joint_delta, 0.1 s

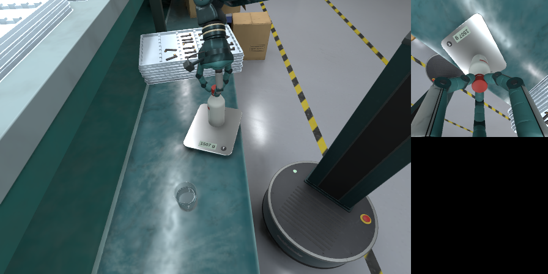R joints 70 56 18 32 -99 52, 308 -450 167, 0 0 -100, -56 -83 0, 22, tips 0 -18 151, 16 9 151, -19 11 151. Torso joints 790. Camera 691 -82 584, -42 -47 -77, -71 70 -4

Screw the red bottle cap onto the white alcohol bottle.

R499515453497528485485t499517492i475495488m528484482
